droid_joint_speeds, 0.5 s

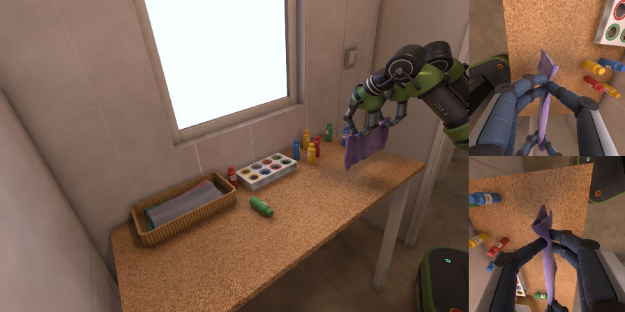R joints -40 17 116 -43 -102 -136, 497 14 179, 12 -4 -99, -90 42 -13, 0, tips 0 -7 142, 12 9 145, -12 10 145. L joints -1 15 122 17 -91 163, 571 172 196, 13 -5 -99, 90 -42 14, 0, tips 0 6 142, 12 -8 145, -12 -8 145. Torso joints 595. Base. Camera 504 949 517, 53 -72 -45, -84 -53 -13

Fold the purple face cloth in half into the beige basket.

[0.00, 0.00, 0.00, -0.01, -0.01, 0.00, 1.00, 0.000, 0.000, 0.000, 0.000, 0.000, 0.000, 0.000, 0.000, 0.000, 0.00, 0.01, -0.01, 0.02, 0.00, -0.01, 1.00, 0.000, 0.000, 0.000, 0.000, 0.000, 0.000, 0.000, 0.000, 0.000, 0.000, 0.000, 0.000, 0.000]
